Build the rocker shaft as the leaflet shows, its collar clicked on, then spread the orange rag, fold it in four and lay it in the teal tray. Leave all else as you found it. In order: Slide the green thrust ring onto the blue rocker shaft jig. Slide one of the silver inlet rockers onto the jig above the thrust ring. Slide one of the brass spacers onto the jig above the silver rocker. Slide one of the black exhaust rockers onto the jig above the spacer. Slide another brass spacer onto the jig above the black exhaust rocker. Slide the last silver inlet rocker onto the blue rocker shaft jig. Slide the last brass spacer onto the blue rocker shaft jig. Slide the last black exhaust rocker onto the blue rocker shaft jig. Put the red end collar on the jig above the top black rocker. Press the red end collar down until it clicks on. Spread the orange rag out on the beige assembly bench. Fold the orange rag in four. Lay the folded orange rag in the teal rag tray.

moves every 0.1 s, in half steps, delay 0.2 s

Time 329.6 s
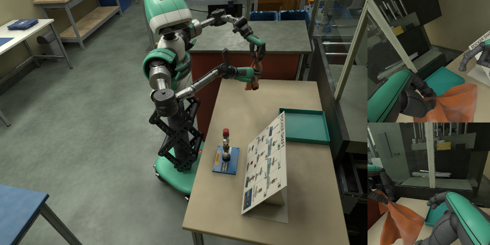C541 R566684548532571562594482471080t515499624i524594626m507594625r490540566l479539559e463657470 L582679577499595468417518554001t515463625i523449626m506447625r490457556l478458551e543655688

hold
hold
hold
R500500500
hold
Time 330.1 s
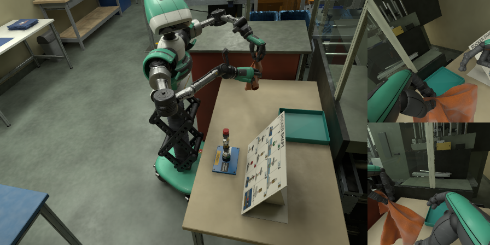C541 R566684548532571562594482471080t515499624i524594626m507594625r490540566l479539559e463657470 L582679577499595468417518554001t515463625i523449626m506447625r490457556l478458551e543655688

hold
hold
hold
hold
hold
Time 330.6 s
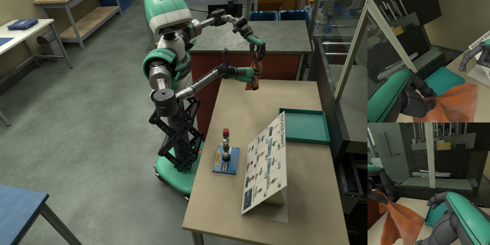C541 R567684548532571562594482471080t515499624i524594626m507594625r490540566l479539559e463657470 L582679577499595468417518554001t515463625i523449626m506447625r490457556l478458551e543655688

hold
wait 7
R504508511t500503500i500497500m500497500
R511516522t500505500i500499500
R513520526t500502500
R513520526503500500500t500504500i500499500m500498500
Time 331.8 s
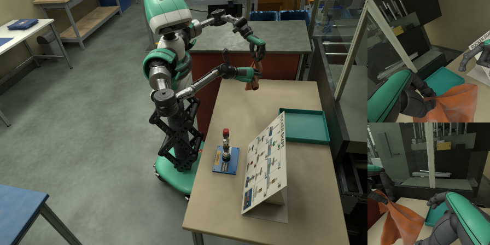C541 R567685549532571562594482471079t515500624i524593626m507593625r490540566l479539559e464657470 L582679577499595468417518554001t515463625i523449626m506447625r490457556l478458551e543655688

R511522527t500499500m499500500
R511520527t500499500e531502507
R511520524m500501500
R510518523
R506510515
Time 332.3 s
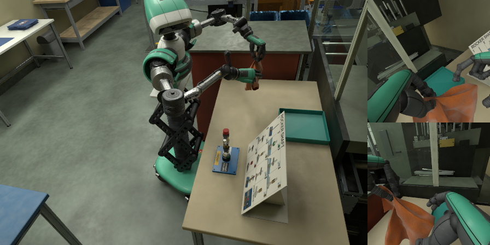C541 R570690556532570564594483471074t515503624i523592626m506591625r490540566l479539559e472659471 L582679577499595468417518554001t515463625i523449626m506447625r490457556l478458551e543655688

hold
hold
Rt500503500i500498500m500497500
Rt500505500i500496500m500495500
Rt500505500i500496500m500495500
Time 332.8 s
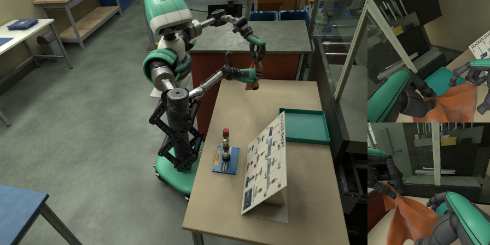C541 R572693559532570563594483471074t515503624i523592626m506591625r490540566l479539559e475660473 L582679577499595468417518554001t515463625i523449626m506447625r490457556l478458551e543656688

Rt500505500i500496500m500495500
Rt500504500i500496500m500495500
Rt500504500i500496500m500495500
Rt500504500i500496500m500495500
Rt500504500i500496500m500495500
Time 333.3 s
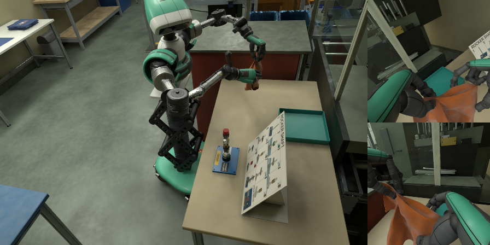C541 R572693559532570563594483471061t515509624i523586626m506584625r490540566l479539559e475660473 L582679577499595468417518554001t515463625i523449626m506447625r490457556l478458551e543656688

Rt500504500i500495500m500495500
Rt500504500i500495500m500495500
Rt500504500i500495500m500495500
Rt500504500i500495500m500495500
Rt500504500i500495500m500495500
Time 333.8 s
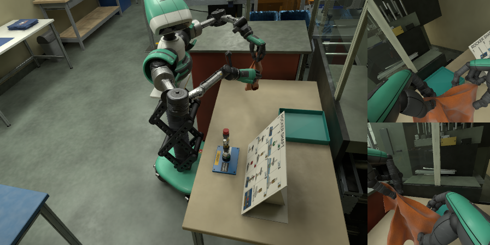C541 R572693559532570563594483471047t515515624i523578626m506576625r490540566l479539559e475660472 L582679577499595468417518554001t515463625i523449626m506447625r490457556l478458551e543656688

Rt500504500i500494500m500495500
Rt500504500i500494500m500495500
Rt500504500i500494500m500495500
Rt500504500i500494500m500495500
Rt500505500i500494500m500495500
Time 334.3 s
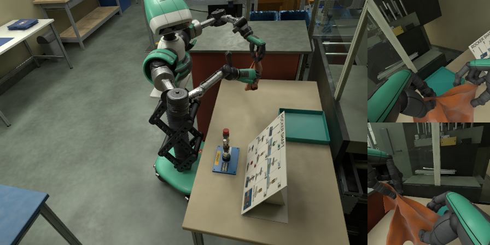C541 R572693559532570563594483471033t515521624i523570626m506568625r490540566l479539559e475660472 L582679577499595468417518554001t515463625i523449626m506447625r490457556l478458551e543656688

Rt500505500i500494500m500495500
Rt500505500i500494500m500495500
Rt500505500i500494500m500495500
Rt500505500i500494500m500495500
Rt500505500i500493500m500495500
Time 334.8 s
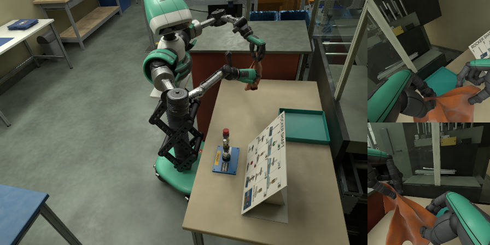C541 R572693559532570563594483471017t515528625i523560626m506560625r490540566l479539559e475660472 L582679577499595468417518554001t515463625i523449626m506447625r490457556l478458551e543656688

Rt499505500i500493499m500495500
Rt499505500i500493499m500495500
Rt500506500i500494499m500495500
Rt500508499m500494499
Rt501508498m500497499
